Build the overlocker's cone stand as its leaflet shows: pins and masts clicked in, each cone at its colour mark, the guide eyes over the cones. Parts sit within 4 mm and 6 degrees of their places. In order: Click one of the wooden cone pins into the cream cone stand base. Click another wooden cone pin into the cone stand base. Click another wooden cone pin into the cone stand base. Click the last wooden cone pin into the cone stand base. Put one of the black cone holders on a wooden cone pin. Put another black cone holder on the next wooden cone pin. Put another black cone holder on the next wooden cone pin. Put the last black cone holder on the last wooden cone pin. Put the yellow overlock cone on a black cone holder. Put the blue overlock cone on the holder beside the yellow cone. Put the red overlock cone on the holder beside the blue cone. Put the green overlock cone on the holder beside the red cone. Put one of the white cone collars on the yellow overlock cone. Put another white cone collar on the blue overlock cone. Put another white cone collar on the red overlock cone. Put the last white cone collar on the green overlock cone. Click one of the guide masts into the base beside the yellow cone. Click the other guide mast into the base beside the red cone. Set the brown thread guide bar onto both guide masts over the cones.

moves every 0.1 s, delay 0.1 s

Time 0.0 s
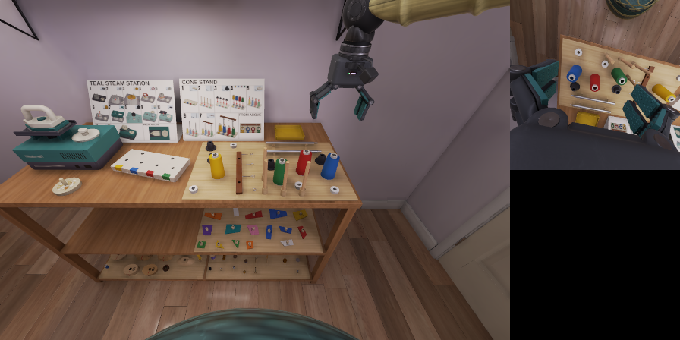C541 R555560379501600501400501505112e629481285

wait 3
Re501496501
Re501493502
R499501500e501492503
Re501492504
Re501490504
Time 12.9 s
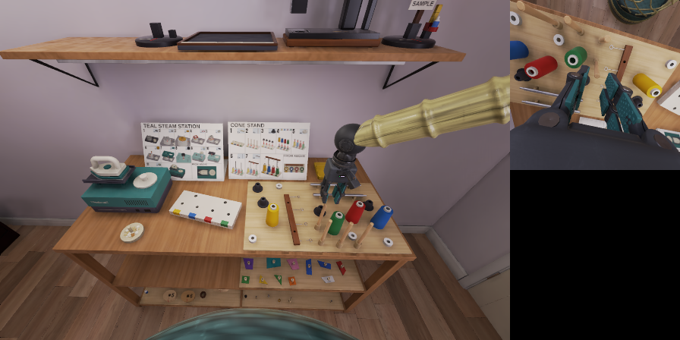C541 R565631367500600500400500505031e637500300

R498530499e494511518
R499526499e495510514
R499521500e495508512
R500514500e497506508
R500505500
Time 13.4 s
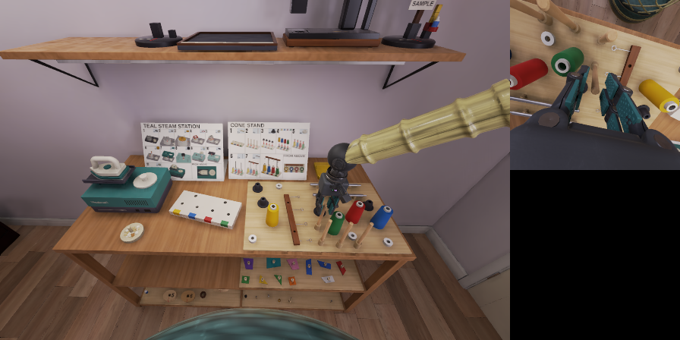C541 R564646367500600500400500505031e633506310

hold
hold
R499499500500500500469
hold
R500500500
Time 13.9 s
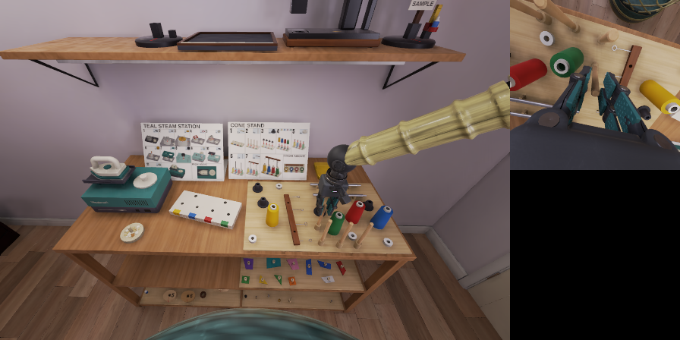C541 R564647367500600500400500505014e633507311

hold
hold
hold
R500489499
R500477499
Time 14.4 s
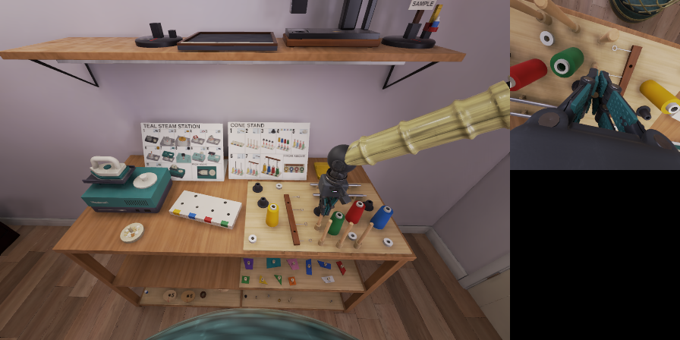C541 R564646367500600500400500505003e633507310

R498463500e507487481
R494454501e506485479
R488452502e499482482
R479455504e491482489
R468462506e482483501
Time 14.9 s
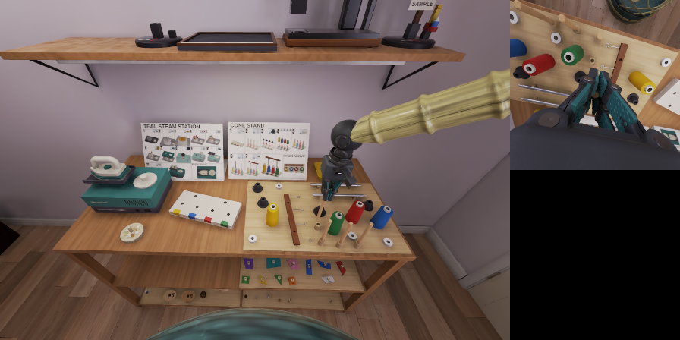C541 R561624368500600500400500505003e635499301

R459472508e473485512
R453483511e466487520
R451492511e463492524
R450498511e462495526
R449502510e460498527
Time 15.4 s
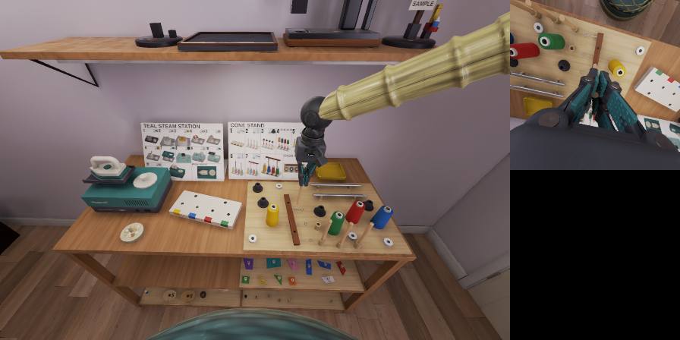C541 R537613372501600499400501505003e619491307

R449504510e459500526
R448506511e458502526
R448506511e458503524
R449506511e459505522
R450505510501500500500e459506521
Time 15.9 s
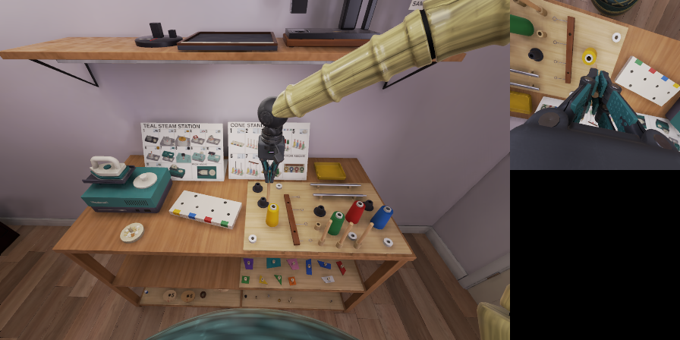C541 R508616378500600499400500505003e595491322

R450505510e458507520
R449506511e458509518
R449506511e458510516
R449506511e458511515
R450506511e458512514
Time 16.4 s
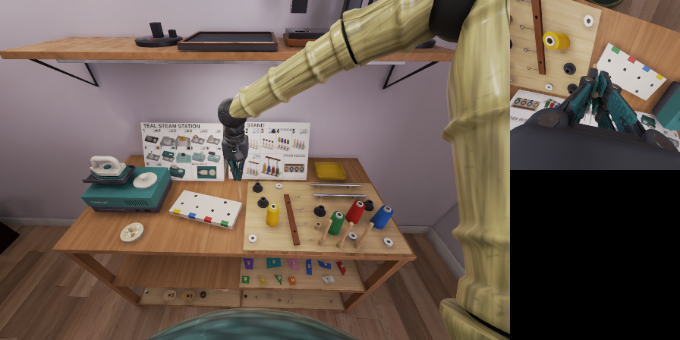C541 R479619383501600499400501505003e571495332

R449506511e459514513
R449505511e458515511
R450506511e458516509
R449506511e458518508
R449507510e458521508
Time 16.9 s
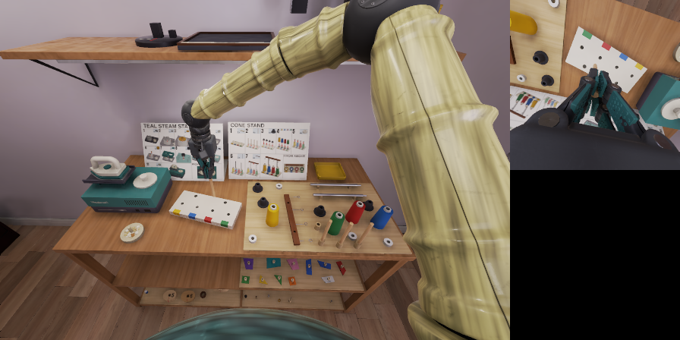C541 R451622388500600499400501505003e547503339

R450508511e458522506
R451510511e458524505
R452512510e458526504
R457516509502500500500e462527503
R465519508
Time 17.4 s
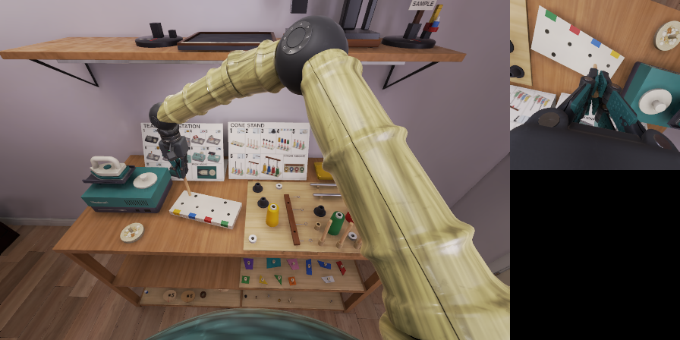C541 R423628393500600499400501505003e523517342

R478517505
R490513503501500501500
R497509502
R499506501
R500504500
